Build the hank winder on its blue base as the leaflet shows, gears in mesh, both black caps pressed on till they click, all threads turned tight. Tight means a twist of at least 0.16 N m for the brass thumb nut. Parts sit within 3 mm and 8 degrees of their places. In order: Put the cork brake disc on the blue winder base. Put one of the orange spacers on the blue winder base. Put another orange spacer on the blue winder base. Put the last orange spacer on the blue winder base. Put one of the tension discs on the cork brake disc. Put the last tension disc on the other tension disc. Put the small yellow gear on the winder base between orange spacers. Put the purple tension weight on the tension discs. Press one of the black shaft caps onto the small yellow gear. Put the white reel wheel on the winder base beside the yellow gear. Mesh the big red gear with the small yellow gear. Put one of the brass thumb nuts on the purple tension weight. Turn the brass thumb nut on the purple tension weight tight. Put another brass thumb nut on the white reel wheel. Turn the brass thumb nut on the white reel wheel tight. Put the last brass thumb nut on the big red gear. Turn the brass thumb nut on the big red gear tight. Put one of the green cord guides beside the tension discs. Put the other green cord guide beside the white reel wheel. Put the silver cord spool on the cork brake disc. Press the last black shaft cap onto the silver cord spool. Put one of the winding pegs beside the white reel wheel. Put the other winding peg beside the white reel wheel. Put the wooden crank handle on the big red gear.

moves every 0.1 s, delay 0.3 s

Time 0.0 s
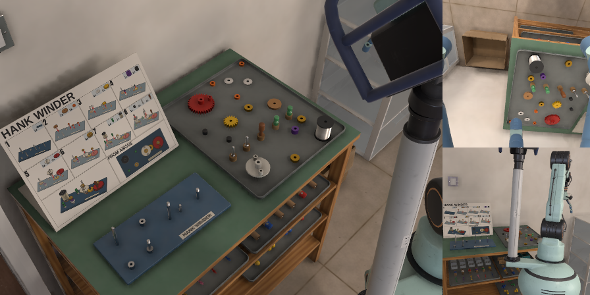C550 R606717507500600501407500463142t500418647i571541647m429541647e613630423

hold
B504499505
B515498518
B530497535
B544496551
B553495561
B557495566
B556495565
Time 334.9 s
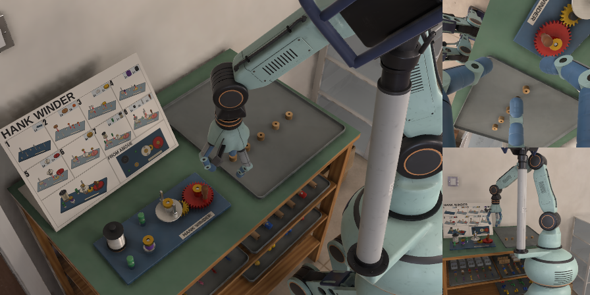C550 R501746445500600500430500571060t500462646i533519646m468519646e572633451

hold
hold
hold
hold
hold
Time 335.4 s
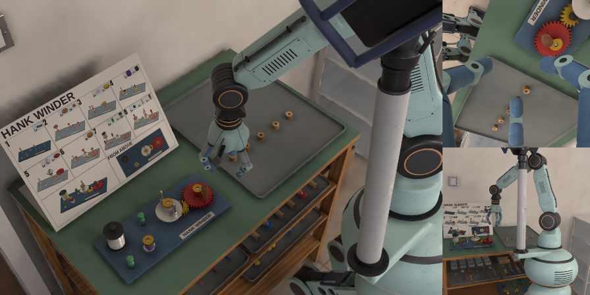C550 R501746445500600500430500571060t500462646i533519646m468519646e572633450

hold
hold
hold
hold
hold
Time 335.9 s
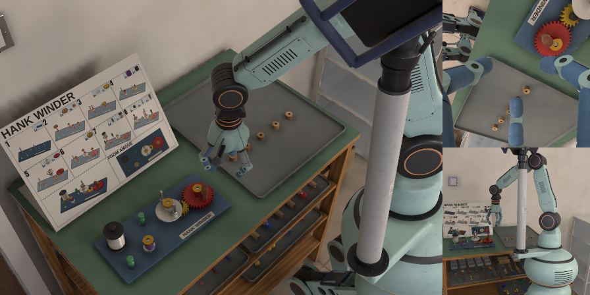C550 R501746445500600500430500571060t500462646i533519646m468519646e572633450

done
